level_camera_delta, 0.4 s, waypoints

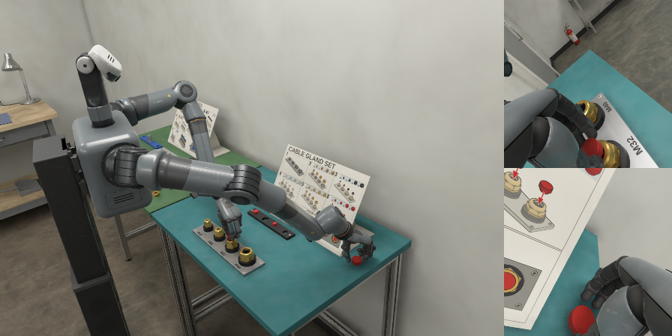R 275 929 1108, -1 100 0, 96 0 28, 42, tips 17 17 123, 26 76 124, 6 76 124, -13 40 67. L -160 878 1221, 1 100 0, -57 0 82, 20, tips 17 -29 124, 25 -66 125, 6 -65 125, -14 -43 56. Base. Camera 959, -4 45 89, 100 9 0

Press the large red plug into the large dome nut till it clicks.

R500505500499500499500t500499500i501501500m500501500r500500500 L499509500500500500486t501486496i500506499m500508497r500501501 B500500500
